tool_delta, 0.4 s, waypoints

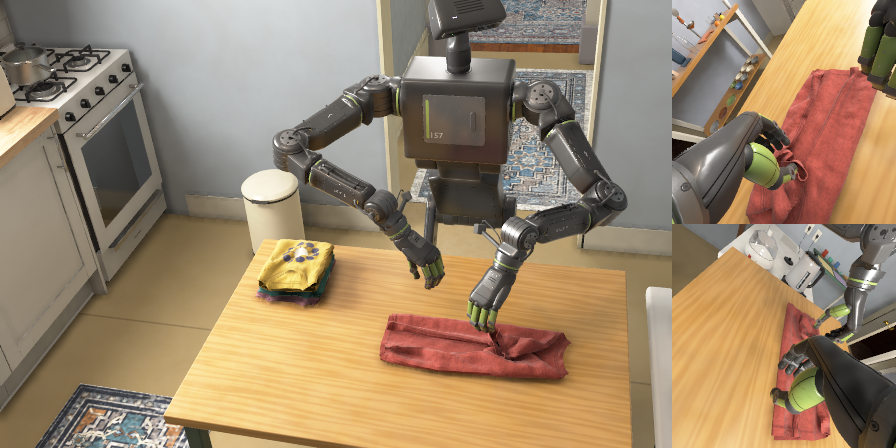R 112 1250 1561, 0 100 0, 86 0 -50, 30, tips 15 24 124, 21 69 125, 4 69 125, -12 69 122, -28 72 109. L 237 1253 1399, 6 99 9, 76 -10 64, 30, tips 15 -25 124, 21 -69 125, 4 -70 125, -13 -69 122, -27 -72 109. Base. Camera 1352, -5 56 82, 100 9 0

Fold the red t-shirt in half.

R523546500499500486499t500500500i500500500m500500500r500500500l500500500 L467534493508495554501t500500500i500500500m500500500l500500499 B500500500
